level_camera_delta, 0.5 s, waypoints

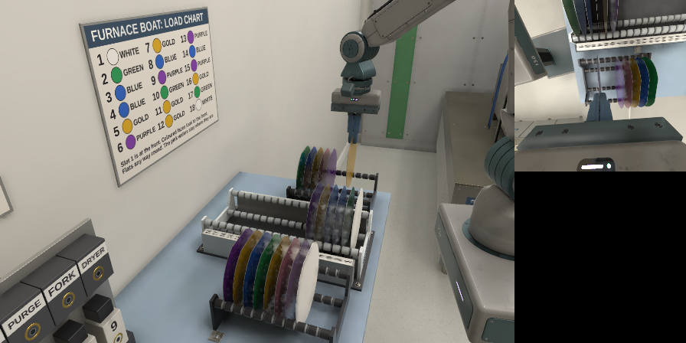R 227 360 899, 0 100 0, -92 0 38, 0. Base. Camera 572, -2 44 90, 100 5 0

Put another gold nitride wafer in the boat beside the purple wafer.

R460400450501501500500 B500500500
